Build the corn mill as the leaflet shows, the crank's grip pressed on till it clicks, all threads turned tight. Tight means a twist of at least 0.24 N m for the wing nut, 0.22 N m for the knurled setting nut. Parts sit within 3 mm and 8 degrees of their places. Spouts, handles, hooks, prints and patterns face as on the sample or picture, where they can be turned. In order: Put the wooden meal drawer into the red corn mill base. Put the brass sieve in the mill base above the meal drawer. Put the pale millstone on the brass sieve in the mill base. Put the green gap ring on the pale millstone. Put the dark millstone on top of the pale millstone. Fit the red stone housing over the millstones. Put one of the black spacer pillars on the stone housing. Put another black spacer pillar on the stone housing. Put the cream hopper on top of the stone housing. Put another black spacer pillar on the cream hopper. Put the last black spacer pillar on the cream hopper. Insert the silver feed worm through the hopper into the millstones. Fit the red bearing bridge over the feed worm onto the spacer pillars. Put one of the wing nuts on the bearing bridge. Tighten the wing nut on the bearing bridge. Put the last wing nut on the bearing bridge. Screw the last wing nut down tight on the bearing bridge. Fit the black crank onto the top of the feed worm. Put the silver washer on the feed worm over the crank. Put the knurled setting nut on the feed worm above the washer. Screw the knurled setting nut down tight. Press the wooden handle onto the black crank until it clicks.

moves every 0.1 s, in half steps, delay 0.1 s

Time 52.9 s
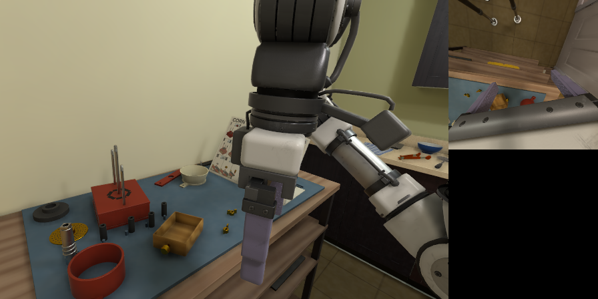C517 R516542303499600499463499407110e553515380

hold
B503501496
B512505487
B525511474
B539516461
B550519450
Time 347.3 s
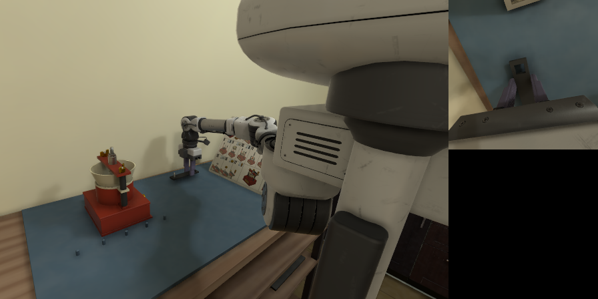C517 R468604489499600501571502430030e536538429

hold
hold
hold
R496486494500488500500
R490472488500476500500
R484454478500462500500
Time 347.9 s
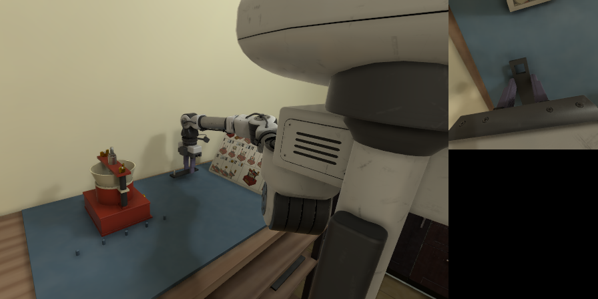C517 R467601488499600502577502436030e536536429

R480446474498450500500
R478438470498436502500
R476436466498428502500
R478434466500424500500
R478438468500422500500
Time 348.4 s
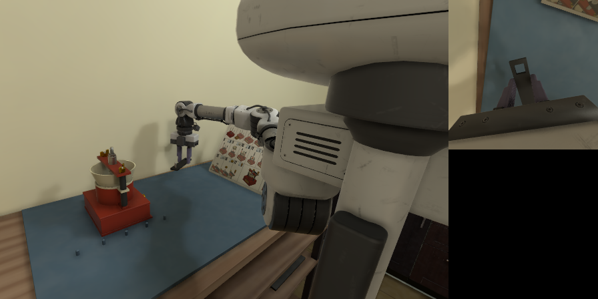C517 R462586481499600501599501485030e536529427

R478442472500420500500
R478444472500420500500
R478444472500420500500
R480444472500420500500
R482446472498420500500
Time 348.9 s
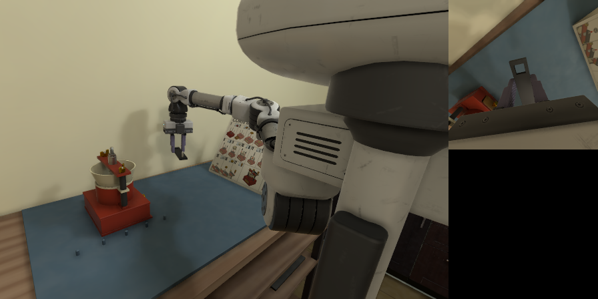C517 R457572473499600501585500553030e534524426

R482448474498422500500
R480450474498422500500
R480452472500420500500
R478454470500420502500
R478454470500420500500
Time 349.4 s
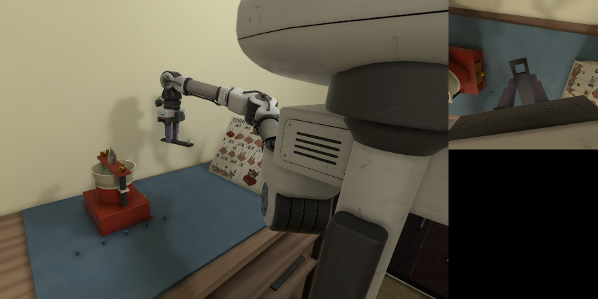C517 R452560466499600501532500595030e531520425

R476458468500420500500
R474462464500420500500
R472466460500420500500
R472468460500420500500
R470474458500420498500
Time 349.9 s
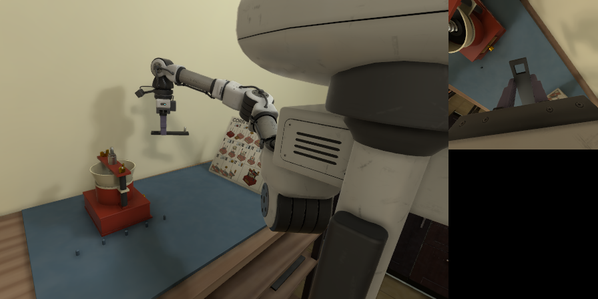C517 R445551457498600501463499593030e526517423

R468478456500420498500
R466482454500420500500
R466484452500420500500
R466488452500422500500
R462492450500420500500
